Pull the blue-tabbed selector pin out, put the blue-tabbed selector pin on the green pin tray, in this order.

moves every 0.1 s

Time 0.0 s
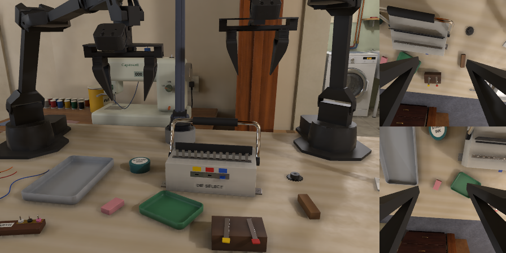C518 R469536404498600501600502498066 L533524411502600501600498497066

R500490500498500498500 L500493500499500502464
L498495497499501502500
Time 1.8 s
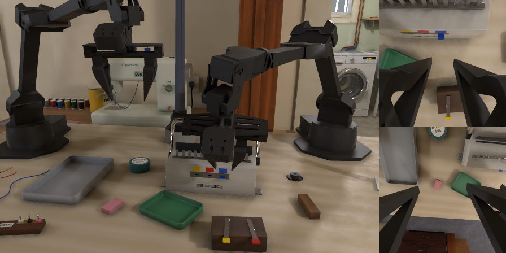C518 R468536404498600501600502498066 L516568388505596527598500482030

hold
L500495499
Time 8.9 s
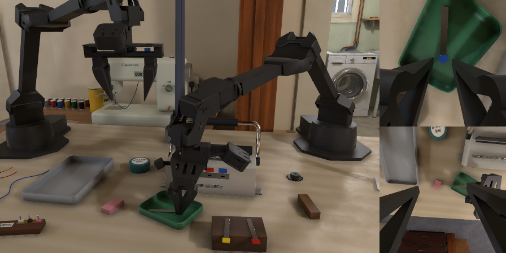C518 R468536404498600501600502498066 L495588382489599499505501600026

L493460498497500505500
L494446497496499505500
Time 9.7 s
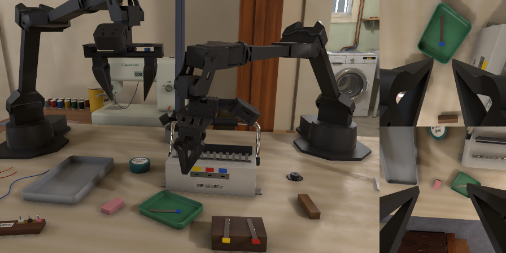C518 R468536404498600501600502498066 L498564383489599499506502600026

L513441493
L508453495
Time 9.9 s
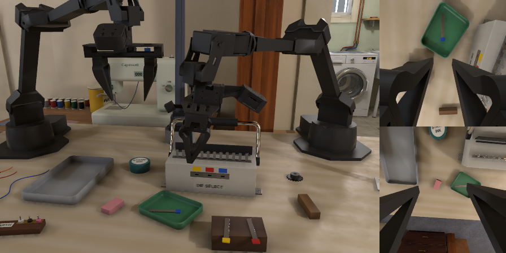C518 R468536404498600501600502498066 L501559382489599499506502600026

hold
hold
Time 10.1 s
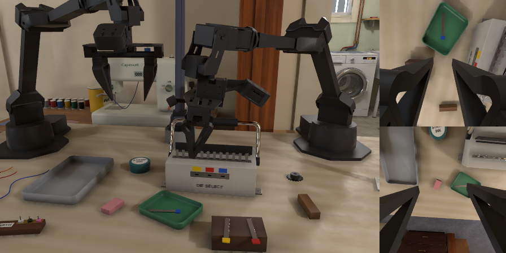C518 R468536404498600501600502498066 L501557382489599499506502600026

hold
hold
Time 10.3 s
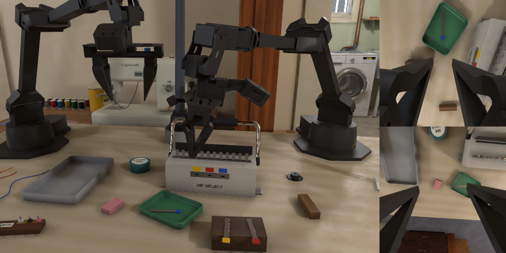C518 R468536404498600501600502498066 L501557382489599499506501600026

hold
hold
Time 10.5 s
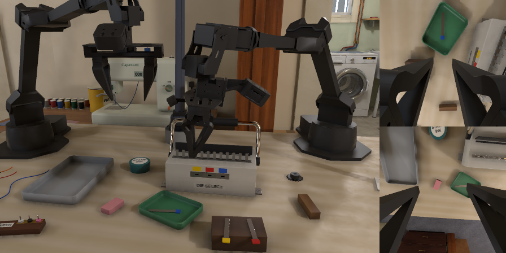C518 R468536404498600501600502498066 L501557382489599499506501600026

hold
hold
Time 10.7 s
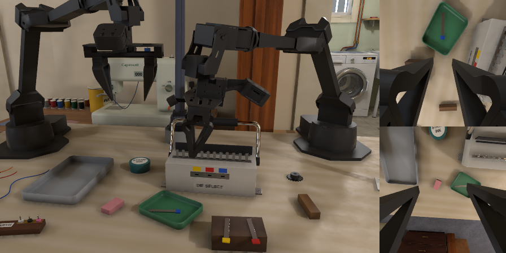C518 R468536404498600501600502498066 L501557382489599499506501600026

hold
hold
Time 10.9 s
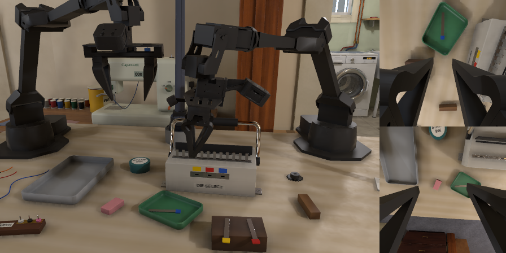C518 R468536404498600501600502498066 L501557382489599499506501600026

done
